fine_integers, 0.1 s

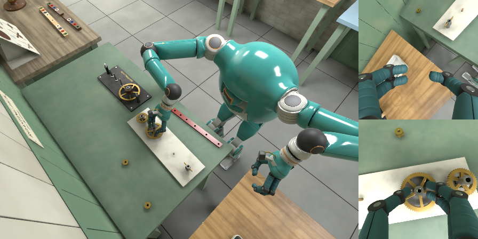R 545 -134 54, 51 -3 -86, -7 -100 -1, 30, tips 0 -24 145, 12 24 146, -12 24 146. L 433 339 232, 53 -8 -84, -67 -66 -35, 38, tips 0 28 130, 12 -27 130, -12 -27 130. Base. Camera 744 322 956, -31 -40 -86, -79 62 0
54489,-13367,5420,30219,-1088,8229,3029,0,-2360,14504,1152,2383,14625,-1152,2374,14618,43287,33917,23172,-26049,12206,-8019,3778,0,2820,12951,1151,-2668,13049,-1151,-2668,13049,0,0,0

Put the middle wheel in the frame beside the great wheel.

54485,-13378,5463,30220,-1089,8235,2620,0,-2160,14504,1151,2123,14545,-1151,2215,14538,43291,33915,23167,-26049,12206,-8017,3812,0,2797,12941,1152,-2625,13048,-1151,-2625,13048,5,-17,2
